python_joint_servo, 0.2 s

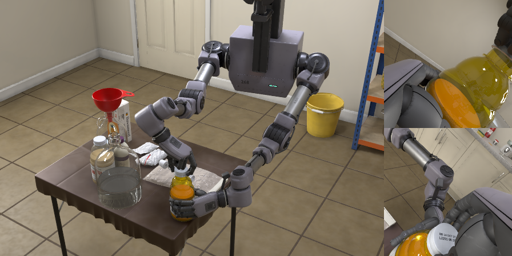R joints 74 -3 43 40 -112 -74, 666 -138 203, 0 0 -100, -7 100 0, 40, tips 14 19 124, 23 75 125, 5 74 125, -12 43 56, -28 40 51. L joints 44 -17 47 68 -53 3, 665 -147 83, -19 -97 -14, -98 19 0, 81, tips 16 8 124, 24 -89 126, 5 -86 128, -15 -89 122, -37 -91 108. Torso joints 363. Base. Camera 1912 368 1146, -81 -30 -50, -34 94 -1
right.servo_j([1.293, -0.048, 0.751, 0.693, -1.958, -1.296])
right.gripper.move(0.040)
right.move_thumb(0.014, 0.019, 0.124)
right.move_index(0.023, 0.075, 0.125)
right.move_middle(0.005, 0.074, 0.125)
right.move_ring(-0.012, 0.043, 0.056)
right.move_little(-0.028, 0.040, 0.051)
left.servo_j([0.777, -0.297, 0.821, 1.182, -0.923, 0.060])
left.gripper.move(0.081)
left.move_thumb(0.016, 0.008, 0.124)
left.move_index(0.024, -0.089, 0.126)
left.move_middle(0.005, -0.086, 0.128)
left.move_ring(-0.015, -0.089, 0.122)
left.move_little(-0.037, -0.091, 0.108)
torso.move(0.363)
base.move(0.000, 0.000, 0.000)

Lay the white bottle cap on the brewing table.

right.servo_j([1.292, -0.049, 0.752, 0.692, -1.957, -1.293])
right.gripper.move(0.025)
right.move_thumb(0.016, 0.039, 0.121)
right.move_index(0.022, 0.065, 0.124)
right.move_middle(0.005, 0.065, 0.122)
right.move_little(-0.027, 0.040, 0.051)
left.servo_j([0.780, -0.294, 0.813, 1.186, -0.924, 0.059])
left.gripper.move(0.066)
left.move_thumb(0.015, -0.028, 0.127)
left.move_index(0.027, -0.076, 0.127)
left.move_middle(0.006, -0.061, 0.122)
left.move_ring(-0.015, -0.086, 0.122)
left.move_little(-0.052, -0.087, 0.106)
